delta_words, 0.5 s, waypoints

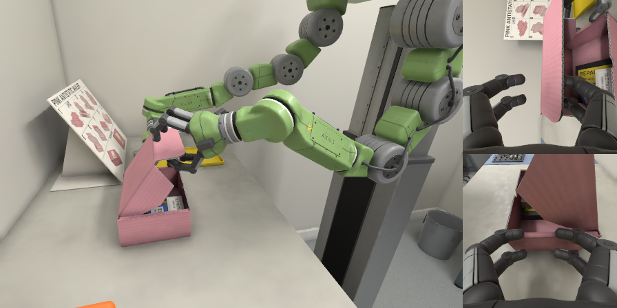R -194 349 669, 25 57 -79, -95 -1 -30, 44, tips 18 -30 131, 18 30 131, -18 29 131, -18 -29 130. L -135 202 508, -88 39 27, 44 89 16, 43, tips 18 30 131, 18 -29 131, -18 -29 131, -18 29 131. Base. Camera 410, 3 39 92, 100 -7 0

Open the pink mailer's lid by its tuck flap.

R right 3 down 11 tipaway 1 open 6t500498503i500503502m500500500r500500501 L left 47 up 27 near 13 tipaway 11 cw 9 tipright 16 close 1t501499499i500500500m500499500r500501500 B500500500
